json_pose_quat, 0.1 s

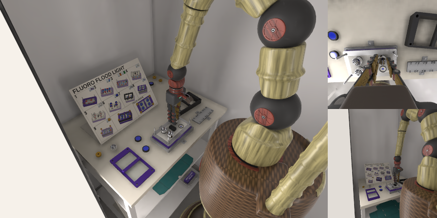R 392 -185 74, 0 0 -100, -33 -94 0, 27. Base. Camera 166 514 775, 29 -70 -66, -93 -38 0
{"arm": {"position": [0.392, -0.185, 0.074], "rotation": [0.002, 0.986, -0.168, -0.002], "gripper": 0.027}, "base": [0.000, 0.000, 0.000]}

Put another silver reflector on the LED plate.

{"arm": {"position": [0.392, -0.185, 0.072], "gripper": 0.018}}
